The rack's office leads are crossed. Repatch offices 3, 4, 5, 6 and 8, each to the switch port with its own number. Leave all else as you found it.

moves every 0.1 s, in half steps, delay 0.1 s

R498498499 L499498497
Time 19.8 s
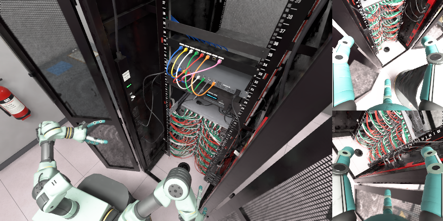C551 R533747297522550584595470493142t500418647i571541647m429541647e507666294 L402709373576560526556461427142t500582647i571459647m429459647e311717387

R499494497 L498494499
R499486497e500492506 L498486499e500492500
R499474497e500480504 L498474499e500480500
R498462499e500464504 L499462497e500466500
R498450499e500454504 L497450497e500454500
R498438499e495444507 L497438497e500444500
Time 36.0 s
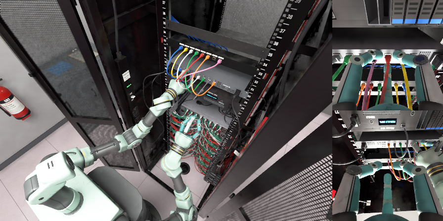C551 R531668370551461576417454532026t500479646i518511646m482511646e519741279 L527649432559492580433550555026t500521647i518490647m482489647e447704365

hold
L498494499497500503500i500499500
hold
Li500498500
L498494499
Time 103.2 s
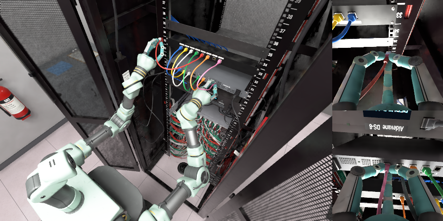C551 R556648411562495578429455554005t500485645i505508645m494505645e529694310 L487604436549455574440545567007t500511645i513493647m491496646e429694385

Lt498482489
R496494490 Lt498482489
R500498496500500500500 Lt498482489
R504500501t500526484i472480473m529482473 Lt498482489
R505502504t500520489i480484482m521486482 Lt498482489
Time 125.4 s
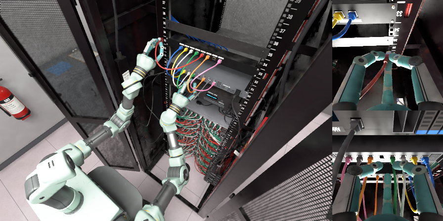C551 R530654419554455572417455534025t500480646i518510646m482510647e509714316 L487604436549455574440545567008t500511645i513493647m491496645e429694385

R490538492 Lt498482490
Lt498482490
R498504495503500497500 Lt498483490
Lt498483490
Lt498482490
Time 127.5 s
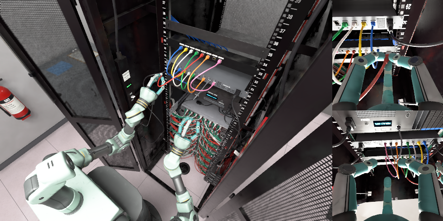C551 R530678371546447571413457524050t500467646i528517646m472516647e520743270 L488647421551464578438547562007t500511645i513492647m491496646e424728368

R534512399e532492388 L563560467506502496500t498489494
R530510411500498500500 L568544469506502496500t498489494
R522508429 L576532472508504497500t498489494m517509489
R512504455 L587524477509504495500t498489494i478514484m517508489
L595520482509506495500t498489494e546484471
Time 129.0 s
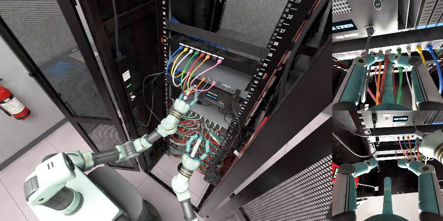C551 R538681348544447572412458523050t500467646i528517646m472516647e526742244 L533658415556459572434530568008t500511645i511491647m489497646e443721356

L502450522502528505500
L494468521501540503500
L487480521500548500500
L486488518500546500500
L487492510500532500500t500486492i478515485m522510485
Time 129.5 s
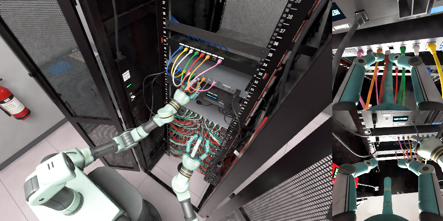C551 R538681348544447572412458523050t500467646i528517646m472516647e527742244 L536650419570462561444524579008t500511645i511491647m489497646e438713369

L492494503500518500500t500484491i476517483m524511483
Lt500488493i481514487m519508487
hold
Lm519508488
hold
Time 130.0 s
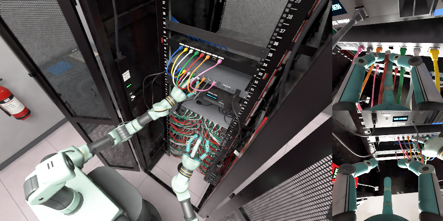C551 R538681348544447572412458523050t500467646i528517646m472516647e527742244 L535650420578462550456524586008t500511645i511491647m489497646e431710376

hold
hold
R495496502 L493496501
R494498504 L490496503
hold
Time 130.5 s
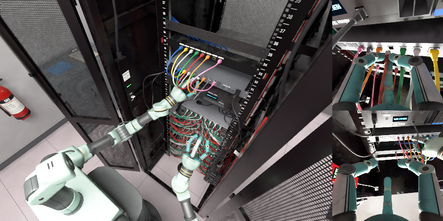C551 R538681349544447572412458523050t500467646i528517646m472516647e527742244 L535650420578462550456524587008t500511645i511491647m489497646e431710377

hold
hold
hold
R496496499 L499496502511498500500
L502498505520496499500
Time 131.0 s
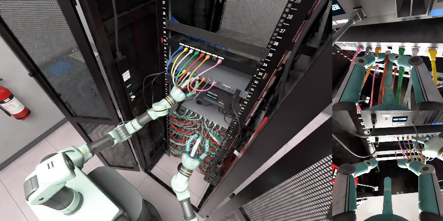C551 R538681349544447572412458523050t500467646i528517646m472516647e526742245 L534650420578462550456524587008t500511645i511491647m489497646e431710377

L505498509529494499500
L505500509530494499500
L505500509524496499500
L503500508
L500500506
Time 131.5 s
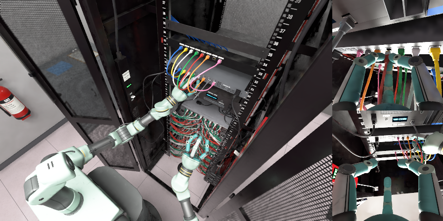C551 R538681349544447572412458523050t500467646i528517646m472516647e526742245 L536650422576453545453510588008t500511645i511491647m489497646e433711375

L496500505
L494502504
L492504503
L491506505
L491504505499498502500
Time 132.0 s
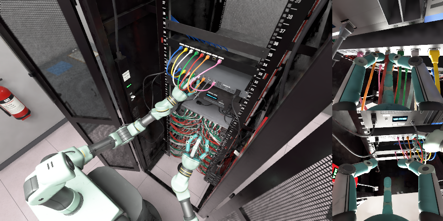C551 R538681349544447572412458523050t500467646i528517646m472516647e526742245 L536651423576452545453509588008t500511645i511491647m489497646e433712374

L494498504493492508500
L497492503485486516500
L499490502481482520500t500485493i479515485m522509486
L500490500481484520500t500484491i476517482m524511483
L503488499482484519500t500482489i474518480m526512481
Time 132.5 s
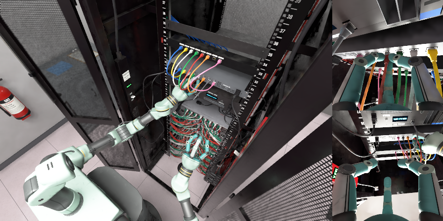C551 R538681349544447572412458523050t500467646i528517646m472516647e526742245 L536650423576461553447511584008t500510645i511491647m489497646e432709376

L503488499483486517500
L504488500481486516500
L506488502481486516500
L506486502481486516500
L506486502483486515500
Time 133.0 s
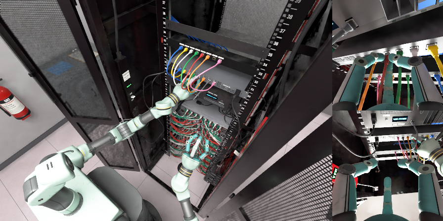C551 R538681349544447572412458523050t500467646i528517646m472516647e526742245 L537649423574476563438514577007t500510645i510490647m489497646e435703377

L504488501487490512500
hold
hold
hold
hold
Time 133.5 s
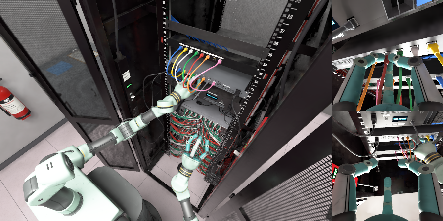C551 R538681349544447572412458523050t500467646i528517646m472516647e526742245 L537649423571484568434516573007t500510644i510490647m489497646e439700375

hold
L503494508493498497500
L506494511489496496500
L506494511489496496500
hold
hold
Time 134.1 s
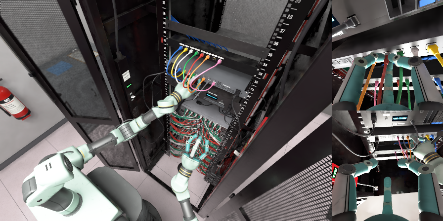C551 R537681349544447572412458523050t500467646i528517646m472516647e526742245 L538648423570485570433520571007t500510644i510490647m489497646e441699373

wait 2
Lt500489494i481515487m519508488
Lt500499499i494507495m506500496
Lt500507502i504502500m496495501
Lt500508502i505501500m495494501
Lt500509503i505502500m496493502
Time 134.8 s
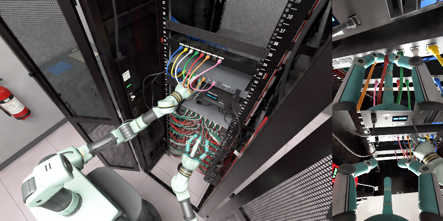C551 R538681349544447572412458523050t500467646i528517646m472516647e526742245 L538649423570485570433521571010t500511644i511490646m488496645e441699373

L501494509496498500500t500511503i505500500m495493501
L496492505487496495500t500511503i502499500
L493490501476492490500t500511503
L490490498467488485500t500510503
L488488493464486483500t500510503
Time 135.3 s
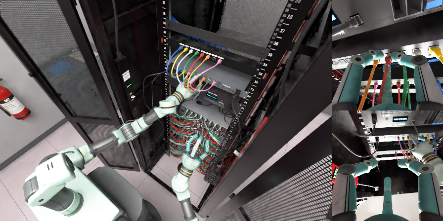C551 R538681349544447572412457523050t500467646i528517646m472516647e526742245 L539649423568488572432526569023t500517645i517491647m482488647e444699371

L487488490462486482500t500508503m500501500e542476461
L488486487464486483500m501501500e538470466
L491486485472490489500t500501501m501502500e525470480
Lt500495499m501502500e518476488
Lt500494498m501502500
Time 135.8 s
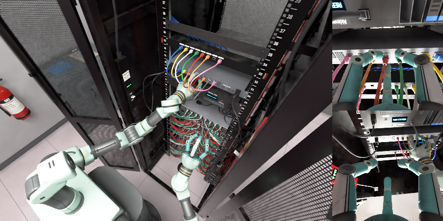C551 R538681350544447572412458523050t500467646i528517646m472516647e526742245 L537649424561498579431548554029t500526649i517491647m482488647e450696364

L496488490t500494498
Lt500497499m501502499
hold
hold
L498486488499496502500
L501484487499494502500t500496500i496502500m503502500e507476499
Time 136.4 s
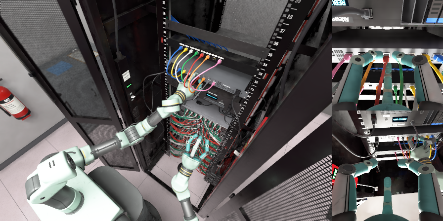C551 R538681349544447572412458523050t500467646i528517646m472516647e526742244 L537649423560499580431550552022t500520647i517491647m484491646e451696364

L501484487t500495500e507476499
Lt500495500i496502500m503501501
Lt500495500m504502501
Lt500495500i500500499m504502500
Lt500500499m505503500
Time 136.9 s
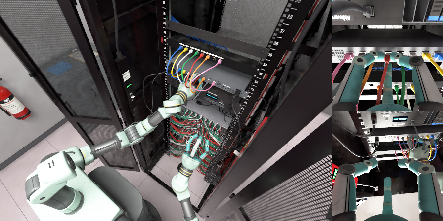C551 R538681349544447572412458523050t500467646i528517646m472516647e526742244 L538648422558500582430550550014t500514647i514492647m487493647e451694364

Lt500501499m505503499
Lt500489494i486508493m513508492
Lt500478488i474515483m524514481
L497490492t500471482i466519472m532518470
L497490492500502500500
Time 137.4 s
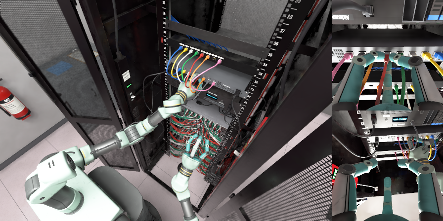C551 R538681349544447572412457523050t500467646i528517646m472516647e526742244 L538648423558499582430550550009t500511646i514493646m491495646e451694364

L497494497503508499500t500474483i467519473m531518472
L497498501503512497500
L499502508503512497500
L503504514
L507506520
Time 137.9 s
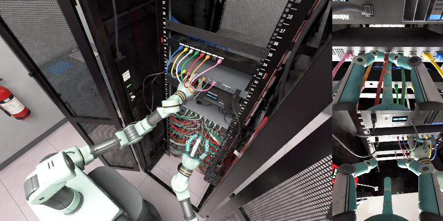C551 R538681349544447572412458523050t500467646i528517646m472516647e526742244 L538648423561497580432550554007t500510645i514493646m492495646e449695366

L511508526
L515512532
L516514536
L516514535
L513512531
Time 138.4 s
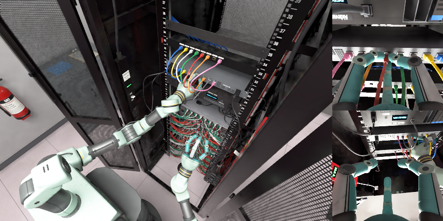C551 R537681348544447572412458522050t500467646i528517646m472516647e526742245 L538648424562495578434550556007t500510645i514493646m492495645e448695367

L508506518
L503502508
L500496500
L497492492
L497492492
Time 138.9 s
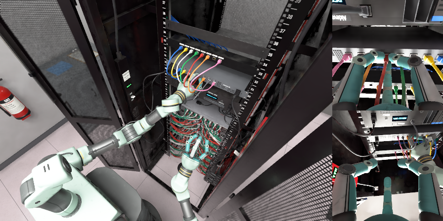C551 R537681349544447572412458523050t500467646i528517646m472516647e526742245 L539648424562495578434550556007t500510645i514493646m492495645e448695367

L497492492
hold
hold
hold
hold
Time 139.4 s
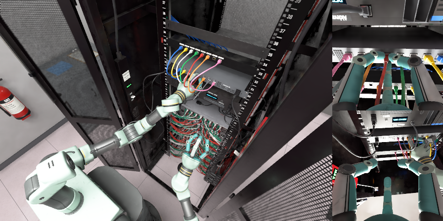C551 R538681349544447572412458523050t500467646i528517646m472516647e526742245 L538648424562496578434550556007t500510645i514493646m492495645e449695366

L500494500
L500494504t500480488i473515482m524514481
L501494507t500493497i490505496m509505495
Lt500501500i501500500m499500500
Lt500502500i501499500m498499500
Lt500503500i502499500m497498500
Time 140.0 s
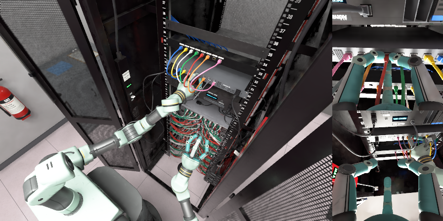C551 R537681349544447572412458523050t500467646i528517646m472516647e526742244 L539648424563496578434550556010t500512646i515492647m491495646e449695367

Li502498500
hold
Lt500501500i502498500
L497498503500500500500t500505500i504496500m496498500
L490498492507498494500t500507500i505495500m495497500
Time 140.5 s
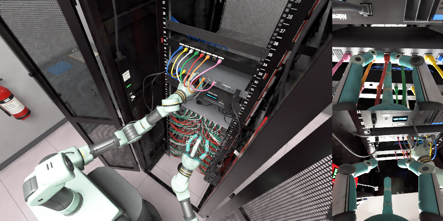C551 R538681349544447572412458523050t500467646i528517646m472516647e526742245 L539648424562495578434550556015t500514646i517492646m488493646e449695367

L481500482516496487500t500508501i506494501m495497501
L473500470525494480500t500508501i505494501
L468498461530494478500t500506501i502497501
L467498465530496478500i498501500m499499500
L469504475528498479500t500499501i496503500
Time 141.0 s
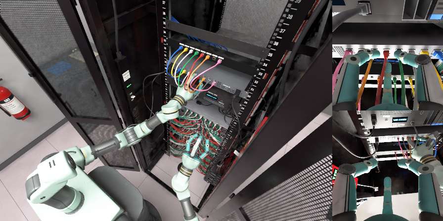C551 R538681350544447572412458523050t500467646i528517646m472516647e526742245 L536648421559479578437549561031t500525646i523486646m483490647e446702366

L472512489525498480500t500496500i496503500
L475522498525498482500m499500500
L480536496525500482500t500494498i494504498m508505497
L486550492525500482500t500499500i499501500m499500500
L490558487524500484500e474544494
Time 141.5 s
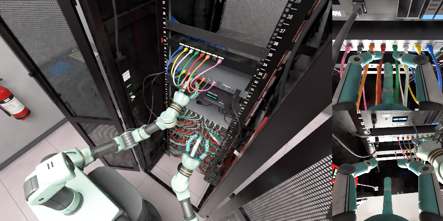C551 R538681349544447572412458523050t500467646i528517646m472516647e526742245 L531651418554458573443546568021t500520646i516490646m485492645e441712366

L493560484521500485500i502499501m495497502
L494544489515500489500
Lm499499500
hold
Lm501500500
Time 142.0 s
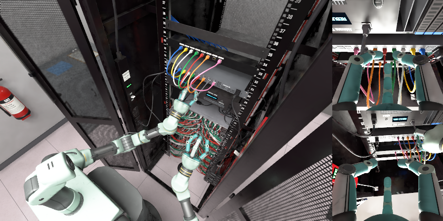C551 R538681349544447572412458523050t500467646i528517646m472516647e526742245 L531660416550446568446542573026t500521647i518490646m481489647e437719365

hold
hold
hold
hold
L496496499
L497496497
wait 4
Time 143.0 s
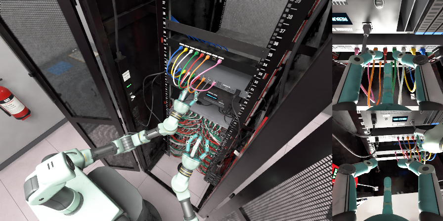C551 R538681349544447572412458523050t500467646i528517646m472516647e526742245 L531660416550446568446542573026t500521647i518490646m482489647e437719365

L473516476
L452536453499500502500
L429554430
L418556420499500502500t500504500i504498500m497498500
L407550421t500512500i511494500m489494500
L398542431t500516500i515492500m486492500e422578473
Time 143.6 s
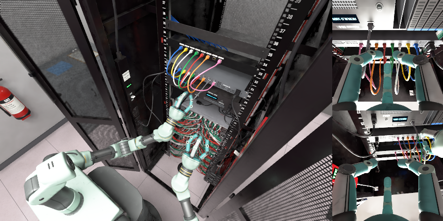C551 R538681349544447572412458523050t500467646i528517646m472516647e526742245 L523667408551447568446542573027t500522647i518489646m481489647e430731361

L385532443e412570482
L377528453i507496500e403564489
L370522463e398556491
L371520467e397550493
L381516474e403540493
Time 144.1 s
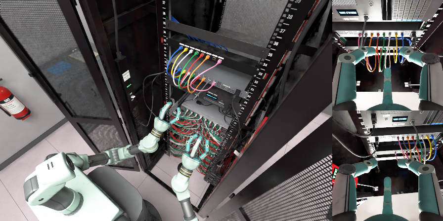C551 R538681349544447572412458523050t500467646i528517646m472516647e526742245 L501675396551447568446542573059t500538647i533481647m468481647e413745356

L397512478
L431508485
L460502492
hold
hold
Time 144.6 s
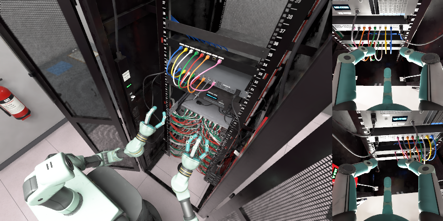C551 R537681349544447572412458523050t500467646i528517646m472516647e526742245 L483678392551447568446542573059t500538647i533481647m468481647e398751355

hold
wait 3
L499498497
hold
hold
hold
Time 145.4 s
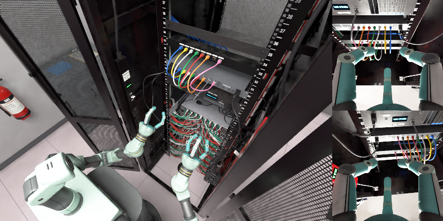C551 R538681349544447572412458523050t500467646i528517646m472516647e526742245 L483678392550447568446542573059t500538647i533481647m468481647e397751355

hold
hold
hold
hold
hold
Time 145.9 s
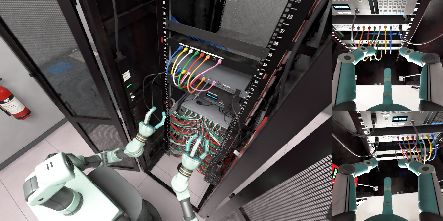C551 R538681349544447572412458523050t500467646i528517646m472516647e526742245 L483678392550447568446542573059t500538647i533481647m468481647e397751355

hold
hold
hold
hold
hold
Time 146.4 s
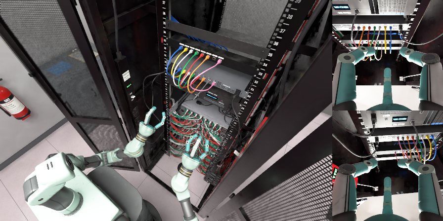C551 R538681349544447572412458523050t500467646i528517646m472516647e526742245 L483678392550447568446542573059t500538647i533481647m468481647e397751355

done
